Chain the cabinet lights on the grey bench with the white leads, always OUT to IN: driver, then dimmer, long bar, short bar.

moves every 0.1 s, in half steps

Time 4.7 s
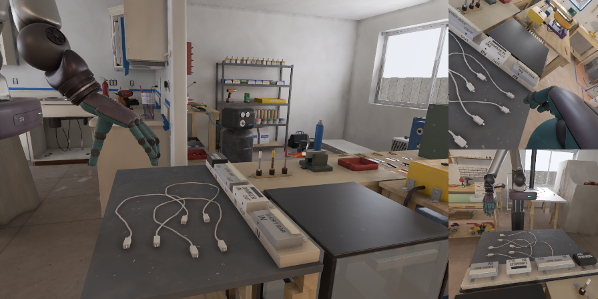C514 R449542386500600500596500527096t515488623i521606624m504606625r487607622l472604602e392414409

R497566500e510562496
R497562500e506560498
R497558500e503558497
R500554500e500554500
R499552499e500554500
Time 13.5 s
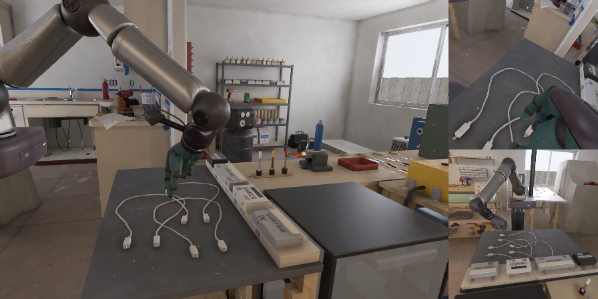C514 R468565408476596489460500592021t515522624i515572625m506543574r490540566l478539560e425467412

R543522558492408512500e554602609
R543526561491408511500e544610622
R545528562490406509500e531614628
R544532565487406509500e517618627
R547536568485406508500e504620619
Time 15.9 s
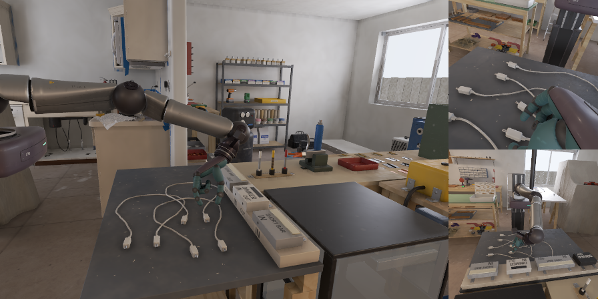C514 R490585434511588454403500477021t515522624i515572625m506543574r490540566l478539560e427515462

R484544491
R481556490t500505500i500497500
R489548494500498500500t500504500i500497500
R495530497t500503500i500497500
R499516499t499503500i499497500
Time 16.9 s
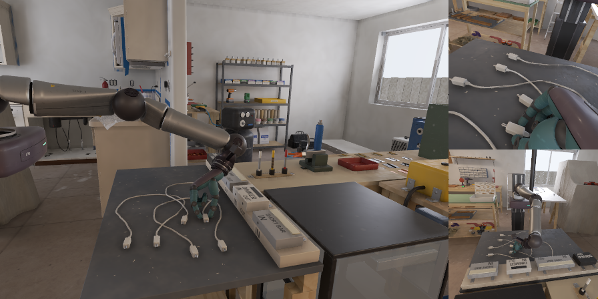C514 R488595433511588454403500476005t515533624i515563625m506543574r490540566l478539560e427520463

Rt500504500i500496500
Rt500499500
Rt501507498i501493498m500500499r500500499l501500499
Rt502516494i503485494m500500497r500500497l501500497
Rt503523491i504480491
Rt502522491m500500497r500500497l501500497
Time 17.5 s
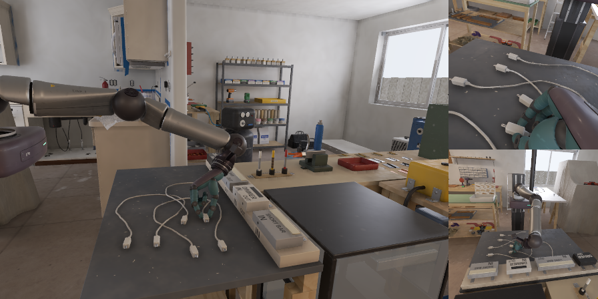C514 R488595433511588454403500476001t515536624i516559625m506543572r490540564l479539558e427520463

Ri503480492m500500497r500500497l501500497
Rm500500497
Rt503520492m500500497r500500497l500500498
hold
Rt506520493i500479491m500500497r499500497l500501498
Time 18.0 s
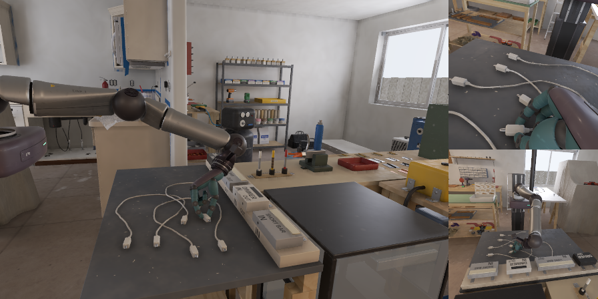C514 R488595433511588454403500476000t513537623i520559625m507543567r491540560l479539554e427520463

hold
Rt507520492m500500497r500501498
Rt507519493i500480492m500501498l500501499
Rt506517494i499482493r500501499
Rt506516494i499483493m500501499r499501499
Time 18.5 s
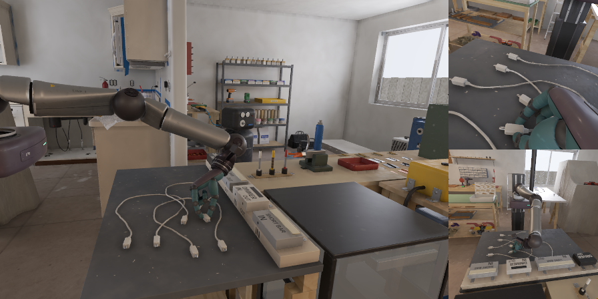C514 R488595433511588454403500476000t515537624i520560625m507544564r490541557l479541552e427520463

Rt505515495i499484494r499501499l500501499
Rt503514495i501486495r500501499
Rr500502499
Rt501514495i502487495
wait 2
R497488503t500513496
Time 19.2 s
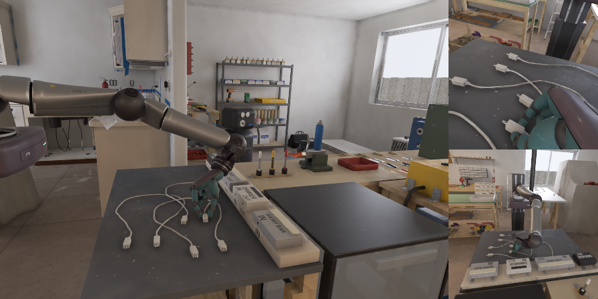C514 R488595433511588454403500476001t518536624i516560625m507545563r490543556l478542551e427520463

R495474507500496500500i502487496
R490456525500486500500
R483446547500474500500e455460572
R475442581501458499500e424460605
R468446609500446500500t499512495e401472617
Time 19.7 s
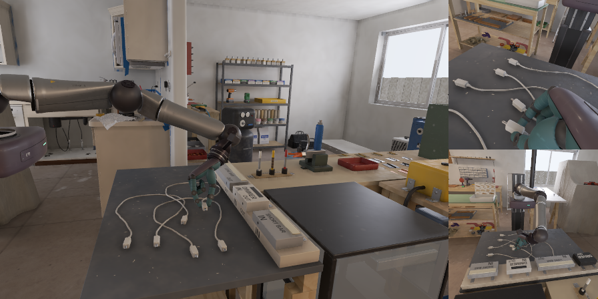C514 R487588438515588455405500468001t518537624i516560625m507545563r490543556l478542551e420514473

R464454625500436500500e382486621
R464462634500434500500e376498607
R465472635500432500500e377508593
R465478638500434500500
R466486637500434500500e387510563
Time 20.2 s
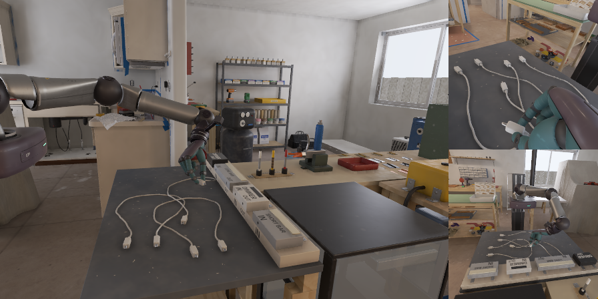C514 R481580465533588467429500430001t516536624i516560625m507545563r490543556l478542551e395512495

R468490638500434500500
R469494637500432500500
R471496639500432500500
R473500639500432500500
R476504639500434500500
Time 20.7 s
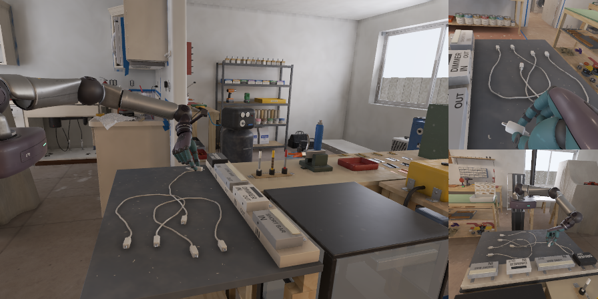C514 R475579498545588488474500403001t516536624i516560625m507545563r490543556l478542551e375513504

R479508639500434500500
R483512638500434500500
R492518630501436499500e463544506
R500524615501442499500e479550503
R510528587500452500500
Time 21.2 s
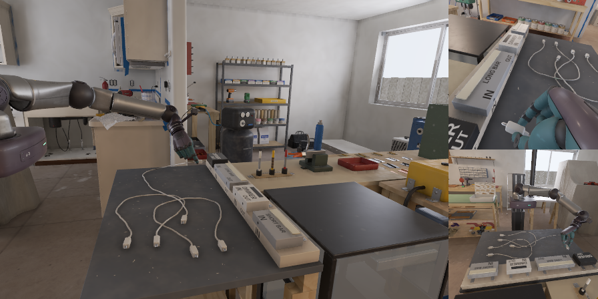C514 R472581524546589507516499401001t516536624i516560625m507545563r490543556l478542551e366518506

R518528559501464501500
R517518531501478501500
hold
R501502501t500512496i503486495
hold
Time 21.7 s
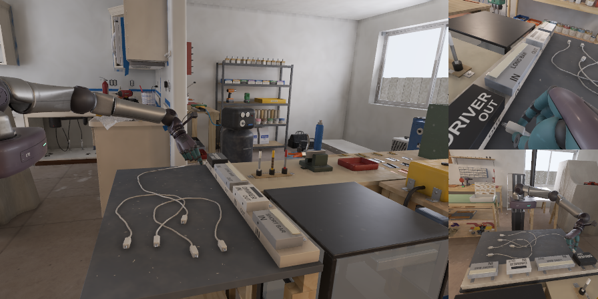C514 R475586535543589516536500407001t516536624i516560625m507545563r490543556l478542551e367521506

R497498497501500499500
hold
hold
hold
R506498500500514500500
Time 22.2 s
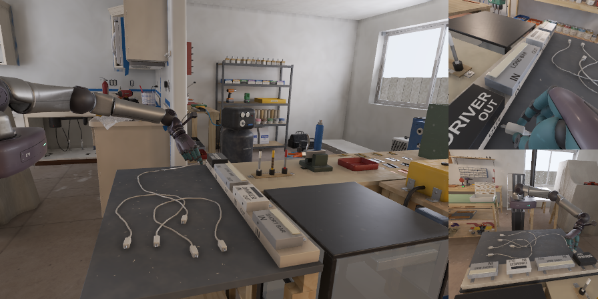C514 R475586535543589517536500407001t515536624i517560625m507545563r490543556l478542551e367521506

R511498503500526500500
R515498502500526497500
R511498501
hold
R500496497500502500500
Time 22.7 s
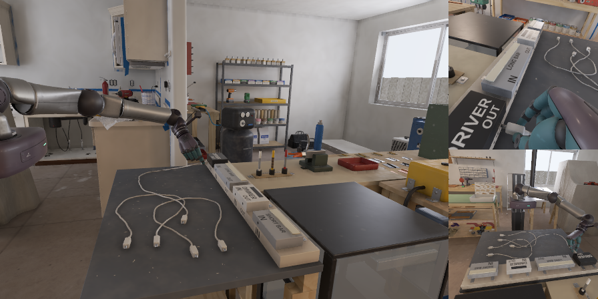C514 R477586535546588511524500403001t515536624i517560625m507545563r490543556l478542551e376523503

hold
R500498497
Rt503512496i501486495
hold
hold
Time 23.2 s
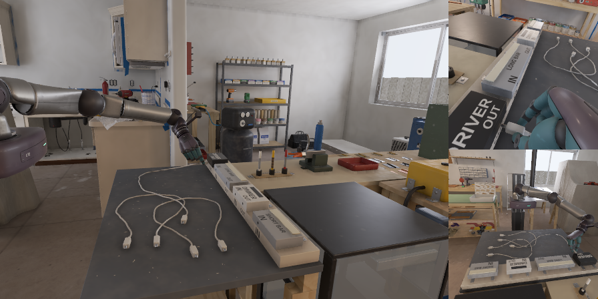C514 R478586535546588510523500403001t516536624i516560625m507545563r490543556l478542551e377523503

hold
R499498501
R500498503
R503498503
R507498502
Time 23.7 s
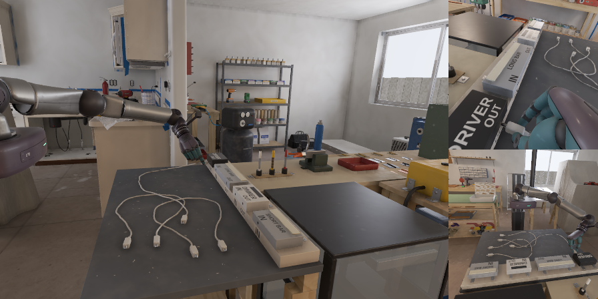C514 R478586536546588510523500403001t516536624i516560625m507545563r490543556l478542551e378524503

R508498500
R508498500
R507498499
R508498500
R508498500
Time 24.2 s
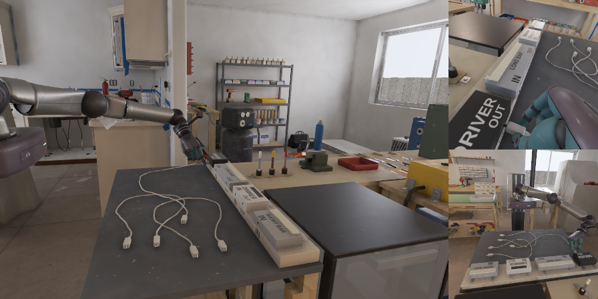C514 R479586537546588510523500403001t516536624i516560625m507545563r490543556l478542551e381524501

R510498502
R510498502
R511498501
R513498502
hold
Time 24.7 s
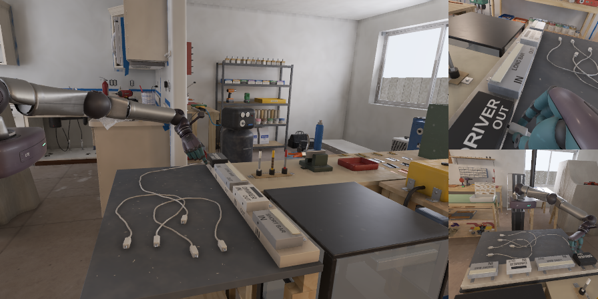C514 R481586537546588510523499403001t516536624i516560625m507545563r490543556l478542551e385525500

hold
R501496501
Rt501511497
hold
R500498500
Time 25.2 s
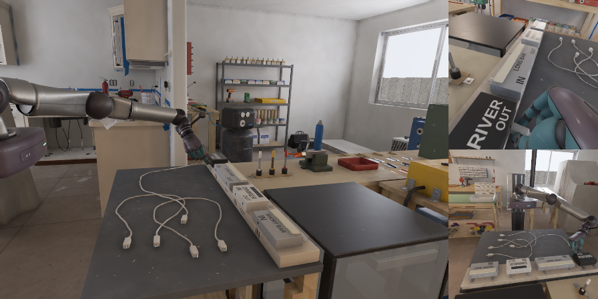C514 R482586538546588510523499403001t516537624i516560625m507545563r490543556l478542551e386525499

hold
Rt502517494i504479492
R501498499t502519493i504478491
R504498499i504477490
R506498498
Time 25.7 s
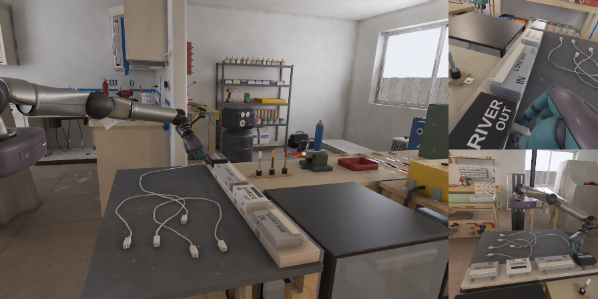C514 R482586538546588510523499403000t515537624i515560625m507545563r490543556l478542551e386525499

R506498498
Rt503518493i504478491
hold
hold
R504498499
hold
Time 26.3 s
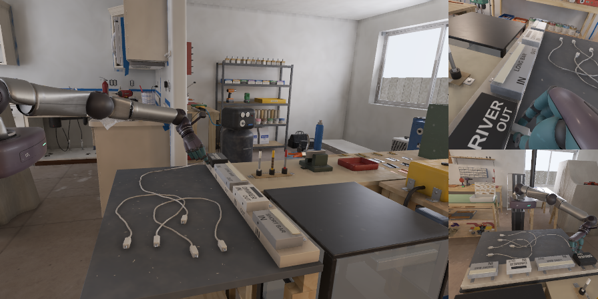C514 R482586538546588510523500403000t514537624i516560625m507545563r490543556l478542551e387525499

R506498498
R506498498
R506498498
Rt505518493
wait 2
R500498497
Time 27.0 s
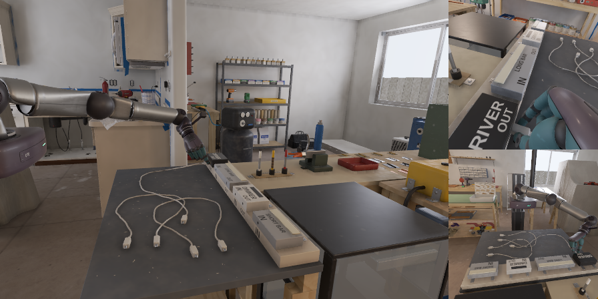C514 R482586537546588510523500403000t514537624i516560625m507545563r490543556l478542551e388525498

R496498496
R493498495
hold
hold
hold
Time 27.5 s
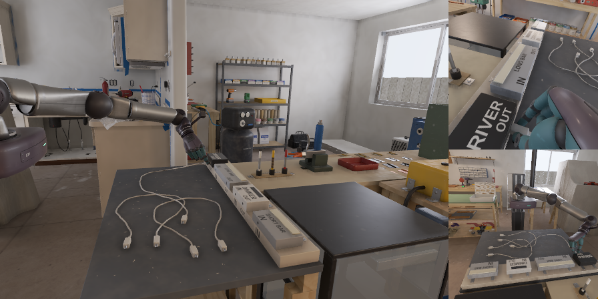C514 R482586537546588510523500403001t515537624i516560625m507545563r490543556l478542551e385525500

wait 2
Rt503515495i503483494
R496496496t501505498i501494498
Rt500499500i500501500
Rt500497500i499503500
Rt500496500i499505500
Rt500485500i499513500m500499505r500498504l500498504
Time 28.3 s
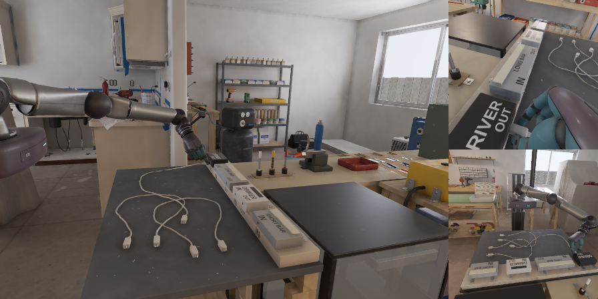C514 R482586537546588510523500403006t516533624i516563625m507545563r490543556l478542551e384524500

R497498497t499487500i499509500m500499504l500499503
Rt500492500m500498507r500498506l501498506
Rt500498500m500500506
Rm500500506r500500504l500500503
R497496497r500500502l500500502
